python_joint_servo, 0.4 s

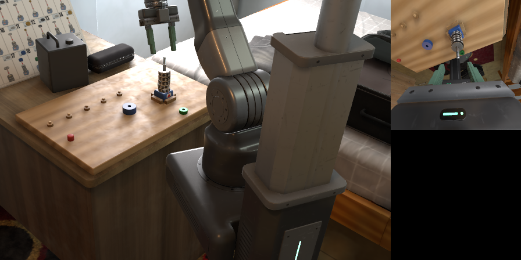R joints -7 49 69 1 87 2, 558 -3 200, -42 -3 -91, 7 -100 0, 55. Torso joints 453. Base. Camera -689 450 797, 75 -35 -55, -38 -92 6
arm.servo_j([-0.117, 0.860, 1.201, 0.021, 1.511, 0.042])
arm.gripper.move(0.055)
torso.move(0.453)
base.move(0.000, 0.000, 0.000)

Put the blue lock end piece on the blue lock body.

arm.servo_j([-0.235, 0.895, 1.285, 0.088, 1.388, 0.180])
